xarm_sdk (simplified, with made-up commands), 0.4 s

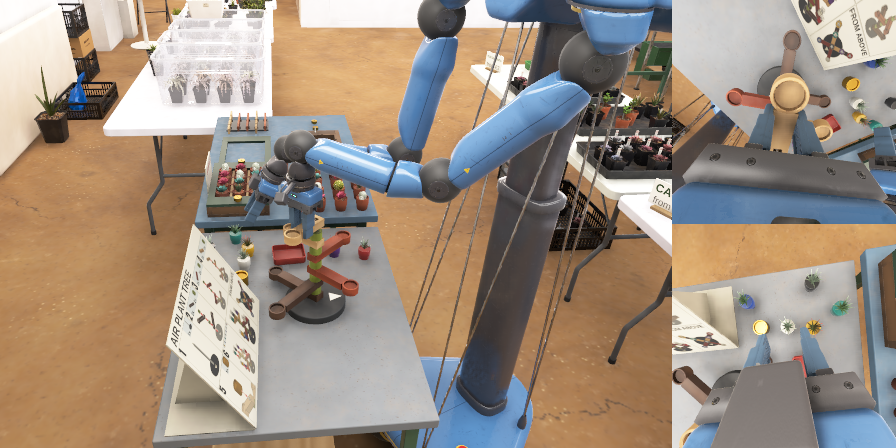R 519 -422 195, 47 -17 -87, -34 -94 0, 45. L 479 -168 272, 0 0 -100, 38 -92 0, 29. Base. Camera 960 831 989, -42 -73 -53, -87 49 2
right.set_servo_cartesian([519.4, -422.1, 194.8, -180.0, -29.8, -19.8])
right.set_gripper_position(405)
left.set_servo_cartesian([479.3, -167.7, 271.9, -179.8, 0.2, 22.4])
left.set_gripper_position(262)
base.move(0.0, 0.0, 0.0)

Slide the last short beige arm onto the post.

right.set_servo_cartesian([519.3, -422.0, 195.0, -180.0, -29.8, -19.8])
left.set_servo_cartesian([478.5, -168.0, 257.9, -179.8, 0.2, 22.4])
left.set_gripper_position(153)
base.move(0.2, 0.2, 0.0)
